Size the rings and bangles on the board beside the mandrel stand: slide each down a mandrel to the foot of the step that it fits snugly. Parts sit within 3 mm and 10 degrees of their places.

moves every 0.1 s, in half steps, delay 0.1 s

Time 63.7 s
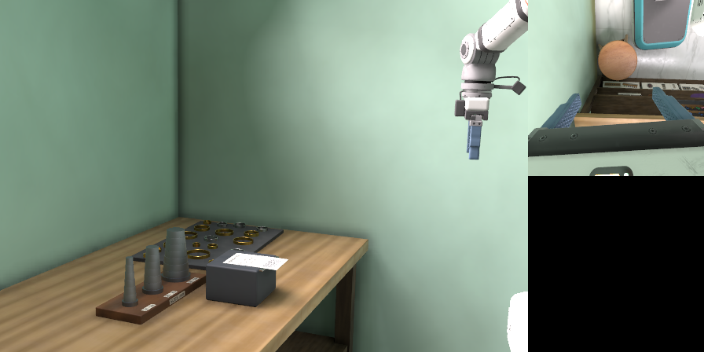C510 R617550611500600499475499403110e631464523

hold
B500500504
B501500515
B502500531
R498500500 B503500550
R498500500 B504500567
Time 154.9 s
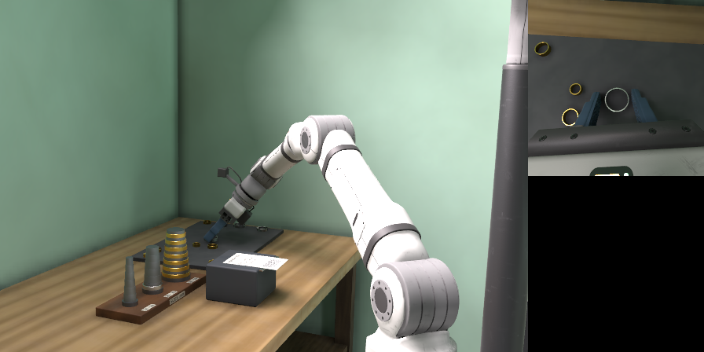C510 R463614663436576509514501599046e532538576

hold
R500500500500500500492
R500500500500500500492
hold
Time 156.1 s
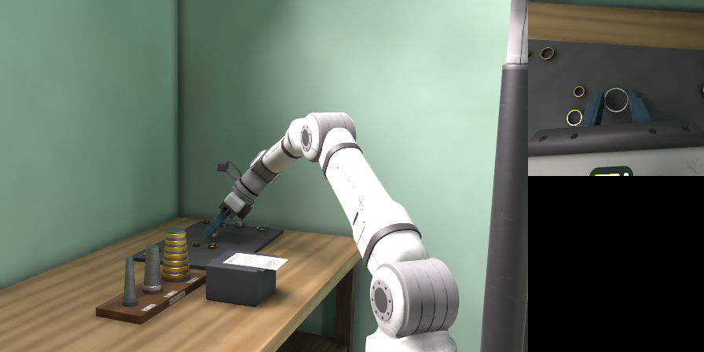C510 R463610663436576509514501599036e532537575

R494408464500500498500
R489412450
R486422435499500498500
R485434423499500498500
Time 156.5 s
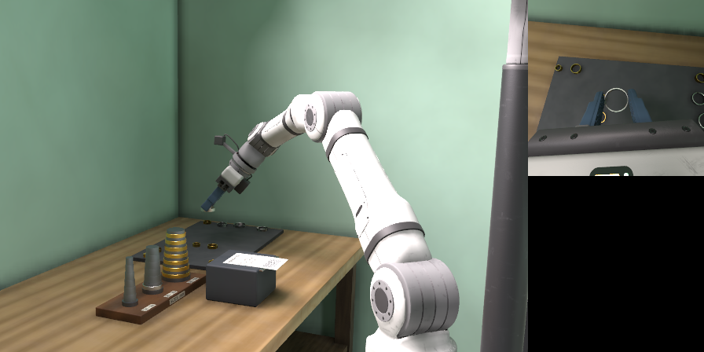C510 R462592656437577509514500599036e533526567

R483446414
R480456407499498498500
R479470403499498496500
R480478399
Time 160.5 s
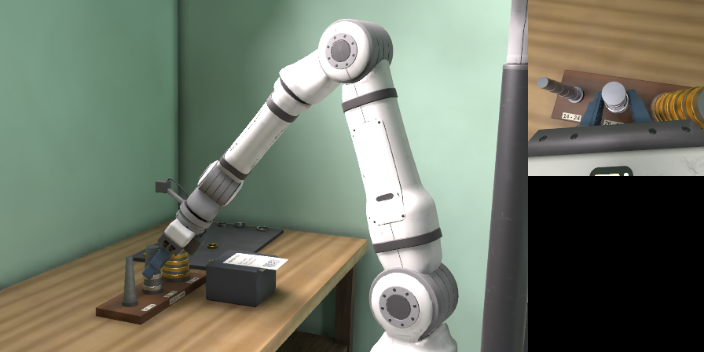C510 R443605558440579508514501599036e535496513

R500508500503500507500
R500506500501500504500
hold
hold
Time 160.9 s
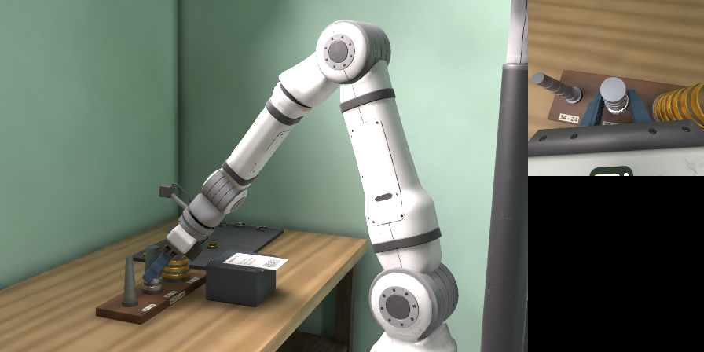C510 R443606558436576509514501599036e535496514

hold
R500500500500500500510
R500500500500500500508
hold
hold
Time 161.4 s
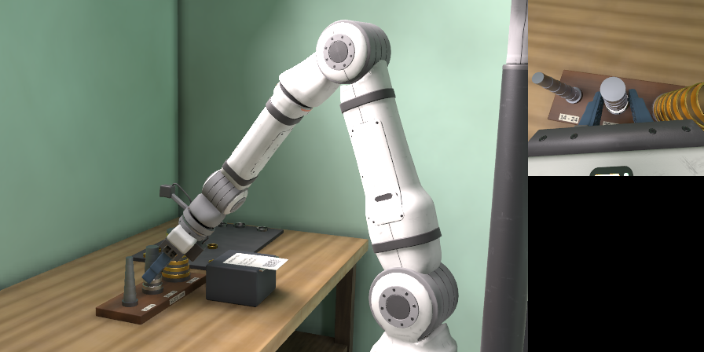C510 R443606558436576509514501599038e535496514

R500490500
R500472500
R500444500
R500418500
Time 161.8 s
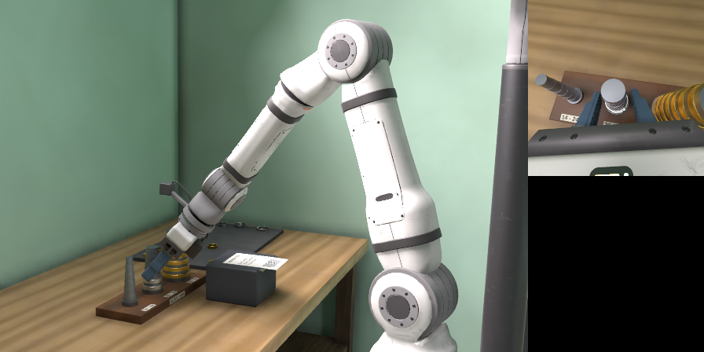C510 R443604558436576509514501599044e536495513

R505408513
R512414538
R518432566
R523450587
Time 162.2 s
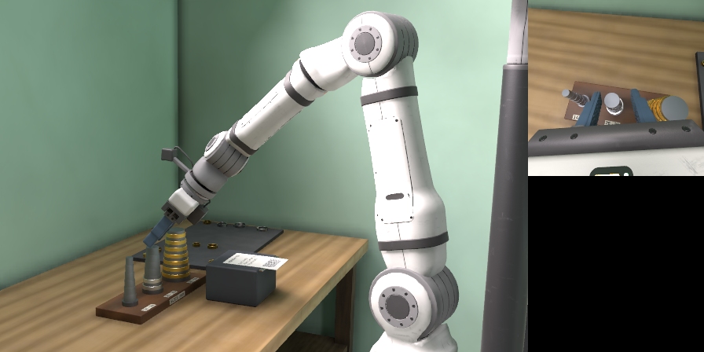C510 R444587561436577509514500599044e545493508

R527466597500504500500
R528476601500508500500
R528480601500510500500
R528484603500512500500
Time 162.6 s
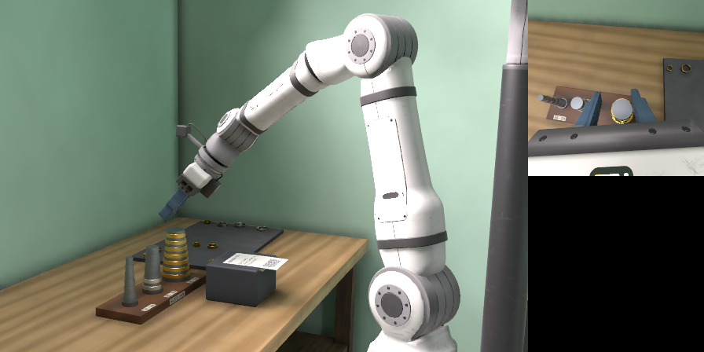C510 R449579578437577510516501599044e544494513

R530488603500514500500
R530492603500514500500
R530496603502514500500
R528498603502516500500
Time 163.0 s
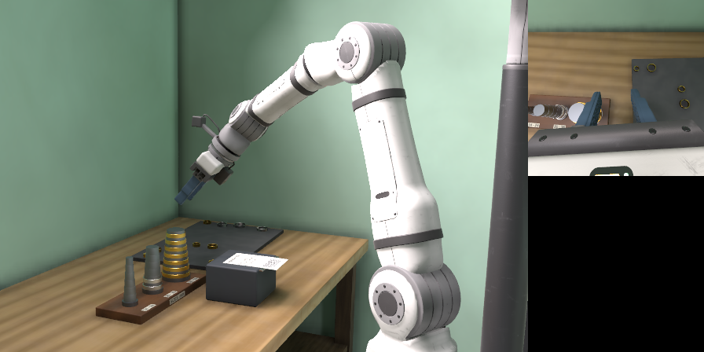C510 R455576602438577515526502597044e542496523

R528500603502516500500
R530502603500516500500
R530506603500516498500
R530510603502518500500
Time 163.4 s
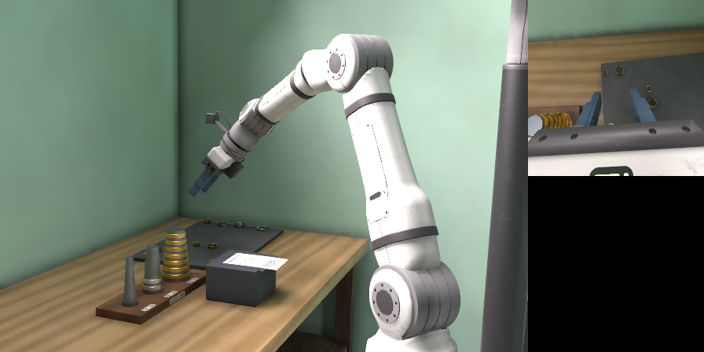C510 R460576624440577522536501593044e539501534

R528514601502518500500
R530516601500518500500
R528518601500518500500
R528522601502516500500
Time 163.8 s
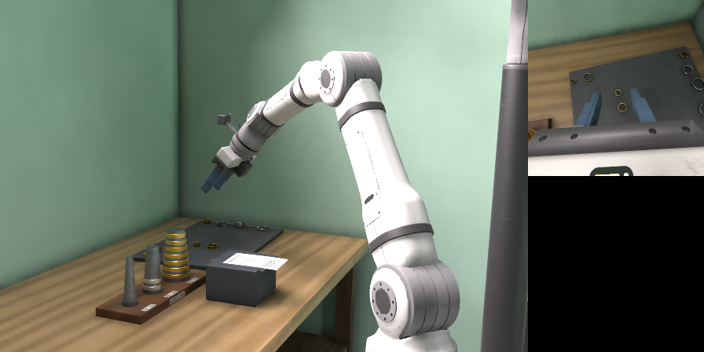C510 R466578646443577529547501588044e537508547

R529526599502516500500
R529530599502516500500
R527536597500516500500
R527540595500516500500
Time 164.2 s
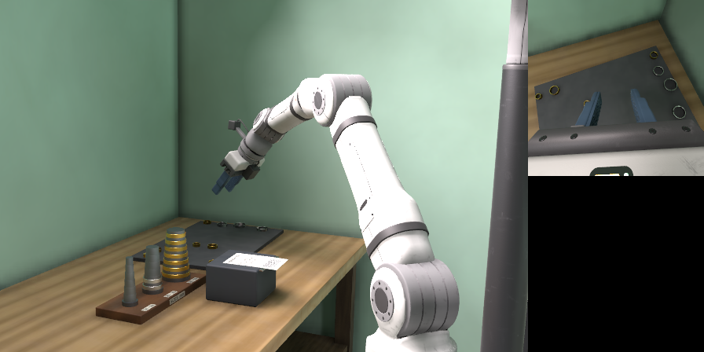C510 R472584667447577536557501582044e536519561

R526546592502516500500
R524550590502514500500
R525554586502512500500
R524558582502512500500
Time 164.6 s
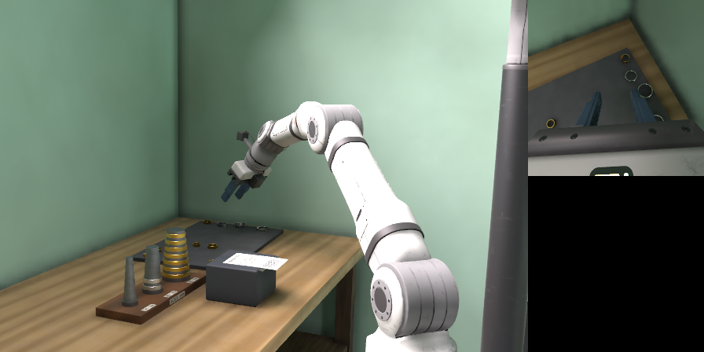C510 R477593686451577541565501576044e535535575

R518552566502510500500
R512540548
R508524528500504500500
hold
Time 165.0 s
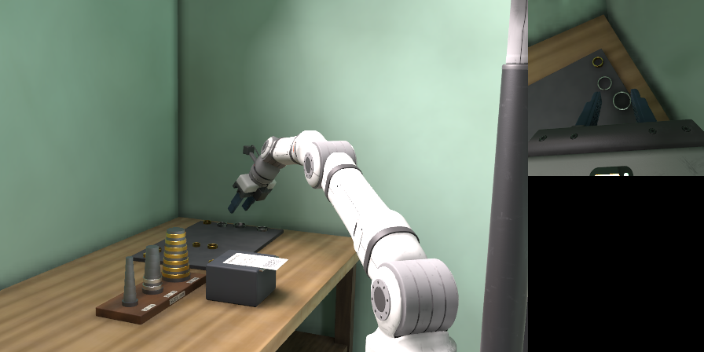C510 R481604700454577544570501571044e534554585

hold
hold
hold
R500518500
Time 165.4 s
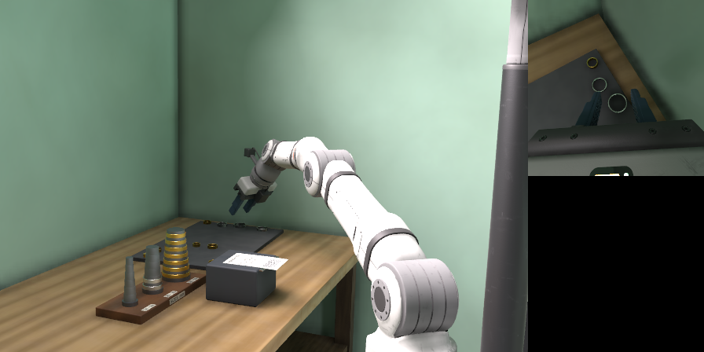C510 R481605702455577545571501570044e534557587

R500536498
R500544500
R500536500
R500520500
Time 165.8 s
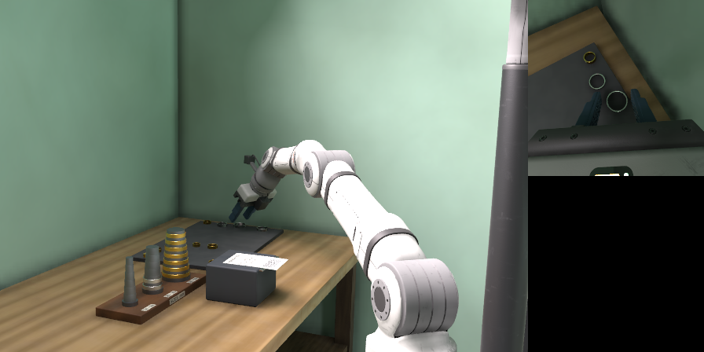C510 R481611702455577545571501570044e534558587

hold
R500500500
R500500500500500500492
hold
R500500498
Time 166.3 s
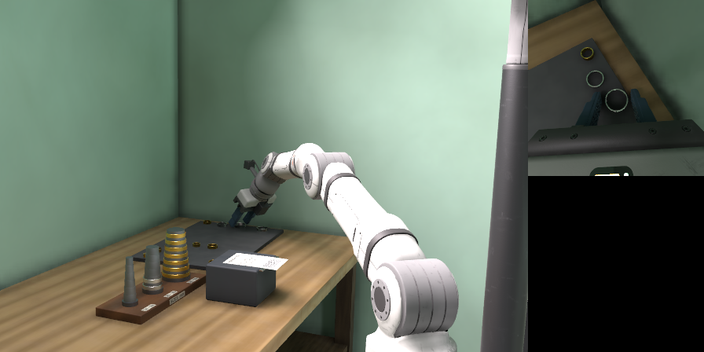C510 R481614702455577545571501570044e534558587

R500500498500500500492
R500500500502500500492
hold
R500500500500500500500
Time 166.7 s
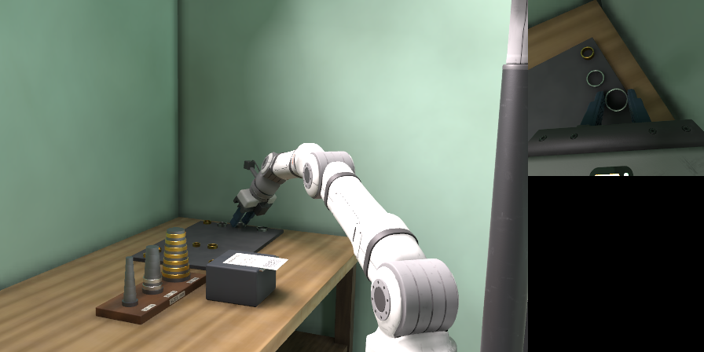C510 R481614702455577545571501571035e534558587

R500500500500500500492
hold
hold
R497482493
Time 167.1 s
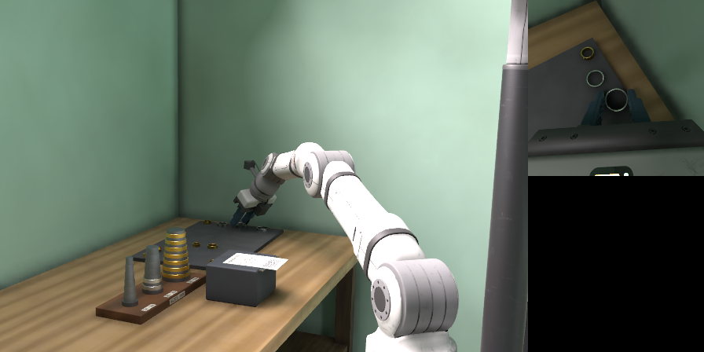C510 R481614702455577545571500570034e534557587

R496462483
R488444456
R483444430498498500500
R477446413499496498500
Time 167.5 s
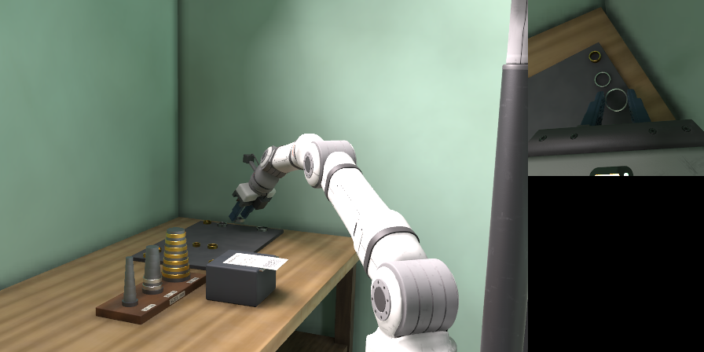C510 R480608698454576545571500570034e534549583

R474452406499492498500
R471460403498488500500
R473466402498488500500
R471470401497486497500
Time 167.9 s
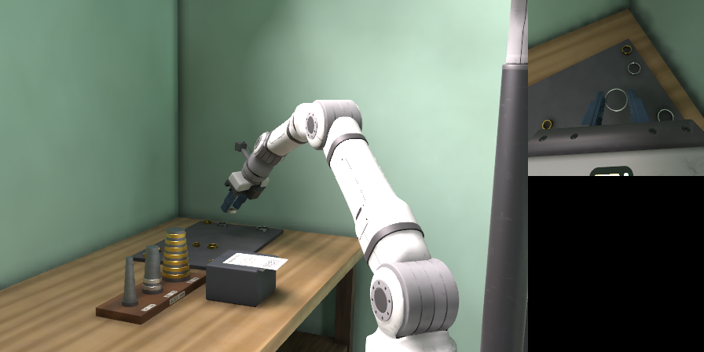C510 R475598679453577543567500574034e534528569

R472472399497486497500
R472474399497484497500
R472476399498484500500
R470478399499484498500
